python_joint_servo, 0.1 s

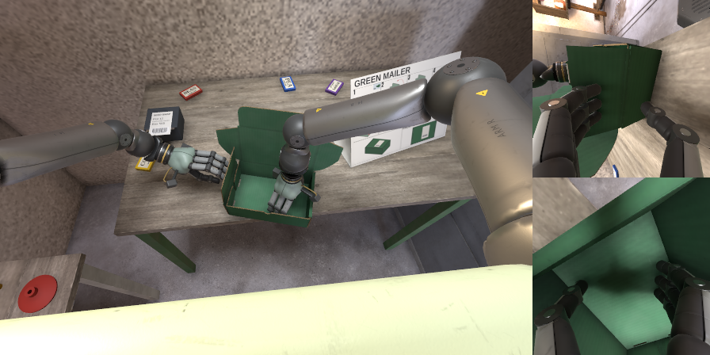R joints 83 22 -120 94 -57 -9 21, 471 -110 819, 0 1 -100, -77 64 1, 98, tips 0 -59 145, 23 57 146, 0 57 146, -23 57 147. L joints 72 37 -110 68 -28 55 32, 533 98 904, -23 -85 -47, 12 45 -88, 57, tips 0 38 145, 23 -37 147, 0 -37 146, -23 -37 147. Torso joints 827. Base. Head -6 58. Camera 122 -5 1539, 52 -5 -85, -10 -99 0
right.servo_j([1.440, 0.379, -2.094, 1.639, -1.000, -0.156, 0.372])
right.gripper.move(0.098)
right.move_thumb(0.000, -0.059, 0.145)
right.move_index(0.023, 0.057, 0.146)
right.move_middle(0.000, 0.057, 0.146)
right.move_ring(-0.023, 0.057, 0.147)
left.servo_j([1.258, 0.652, -1.925, 1.192, -0.486, 0.963, 0.559])
left.gripper.move(0.057)
left.move_thumb(0.000, 0.038, 0.145)
left.move_index(0.023, -0.037, 0.147)
left.move_middle(0.000, -0.037, 0.146)
left.move_ring(-0.023, -0.037, 0.147)
torso.move(0.827)
base.move(0.000, 0.000, 0.000)
head.move(-0.100, 1.018)

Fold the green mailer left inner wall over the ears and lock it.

right.servo_j([1.423, 0.360, -2.112, 1.627, -1.001, -0.180, 0.374])
right.gripper.move(0.083)
right.move_thumb(0.000, -0.050, 0.146)
right.move_index(0.023, 0.053, 0.147)
right.move_middle(0.000, 0.053, 0.147)
right.move_ring(-0.023, 0.054, 0.148)
left.servo_j([1.257, 0.651, -1.923, 1.193, -0.486, 0.960, 0.561])
left.gripper.move(0.058)
left.move_index(0.023, -0.038, 0.146)
left.move_middle(0.000, -0.037, 0.147)
torso.move(0.826)
base.move(0.000, 0.000, -0.001)
head.move(-0.103, 1.018)
